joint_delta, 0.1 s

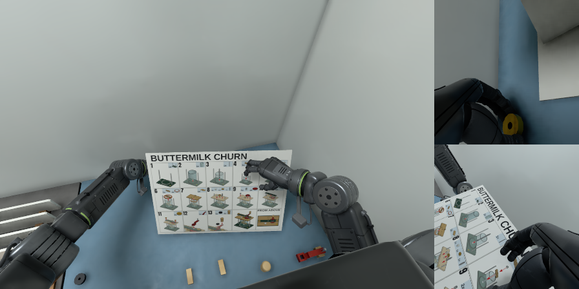R joints -27 12 15 141 54 -63 -36, 363 -190 237, 35 24 -91, 74 52 42, 42, tips 13 12 105, 20 67 106, 5 66 105, -8 34 55, -18 33 50. L joints 39 18 -57 51 64 -33 -53, 589 104 15, 22 12 -97, -46 89 0, 24, tips 13 -21 105, 20 -57 106, 6 -57 105, -8 -34 55, -18 -33 49. Torso joints 855. Base. Camera 125 -19 738, 60 -15 -79, -25 -97 0

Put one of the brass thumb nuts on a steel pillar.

R500500500500500500500501t500500500i500500500r500500500l499500499 L500504499509494496510484t501487497i499508498m499506498r500500497l501500499 B500500500
